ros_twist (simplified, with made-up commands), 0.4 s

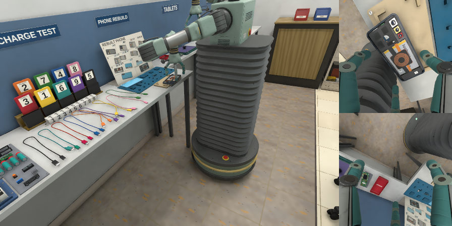R 380 -246 1082, 0 0 -100, 0 100 0, 142, tips 0 -82 147, 71 41 147, -71 41 147. L 322 187 845, 0 0 -100, 99 11 0, 119, tips 0 68 147, 58 -34 147, -58 -34 147. Base. Camera -327 1200 1310, 49 -68 -54, -84 -54 -8

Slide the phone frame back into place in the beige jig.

right_twist: {linear: {x: 0.000, y: 0.001, z: 0.000}, angular: {x: 0.00, y: 0.00, z: 0.00}}
right_gripper: {position: 0.142}
right_thumb: {thumb_x: 0.000, thumb_y: 0.000, thumb_z: 0.000}
right_index: {index_x: 0.000, index_y: 0.000, index_z: 0.000}
right_middle: {middle_x: 0.000, middle_y: 0.000, middle_z: 0.000}
left_twist: {linear: {x: 0.006, y: 0.027, z: 0.000}, angular: {x: 0.00, y: -0.02, z: 0.04}}
left_gripper: {position: 0.121}
left_thumb: {thumb_x: 0.000, thumb_y: 0.000, thumb_z: 0.000}
left_index: {index_x: 0.000, index_y: 0.000, index_z: 0.000}
left_middle: {middle_x: 0.000, middle_y: 0.000, middle_z: 0.000}
cmd_vel: {linear: {x: 0.000, y: 0.000}, angular: {z: 0.000}}
